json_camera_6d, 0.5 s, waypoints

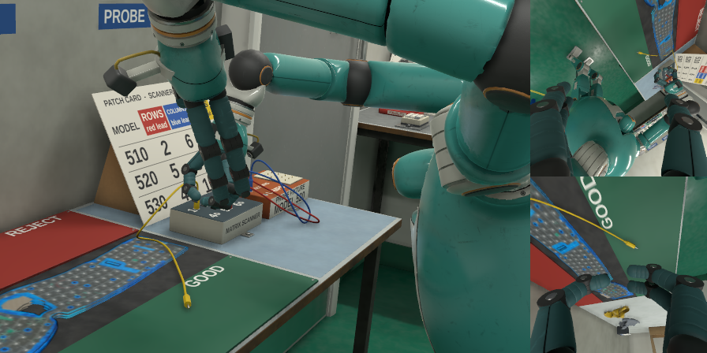R -105 47 1239, -35 94 1, 69 27 -67, 21, tips 0 -20 130, 12 18 131, -12 18 131. L -63 -39 797, 7 65 75, -39 -68 62, 126, tips 0 75 145, 12 -74 147, -12 -74 147. Base. Camera 542, 8 -96 -27
{"right": {"position": [-0.105, 0.047, 1.239], "rotation": [0.635, 0.224, 0.739, 0.690, 0.265, -0.673], "gripper": 0.021, "thumb": [0.000, -0.020, 0.130], "index": [0.012, 0.018, 0.131], "middle": [-0.012, 0.018, 0.131]}, "left": {"position": [-0.063, -0.039, 0.797], "rotation": [-0.917, 0.339, -0.210, -0.393, -0.676, 0.623], "gripper": 0.126, "thumb": [0.000, 0.075, 0.145], "index": [0.012, -0.074, 0.147], "middle": [-0.012, -0.074, 0.147]}, "base": [0.000, 0.000, 0.000]}

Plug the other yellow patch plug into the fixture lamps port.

{"right": {"position": [-0.116, 0.105, 1.192], "rotation": [0.086, -0.140, 0.986, 0.986, 0.151, -0.064], "gripper": 0.021, "thumb": [0.000, -0.020, 0.130], "index": [0.012, 0.019, 0.131], "middle": [-0.012, 0.018, 0.131]}, "left": {"position": [-0.063, -0.039, 0.796], "rotation": [-0.917, 0.340, -0.209, -0.393, -0.677, 0.622], "gripper": 0.126, "thumb": [0.000, 0.075, 0.145], "index": [0.012, -0.074, 0.147], "middle": [-0.012, -0.074, 0.147]}, "base": [0.000, 0.000, 0.000]}
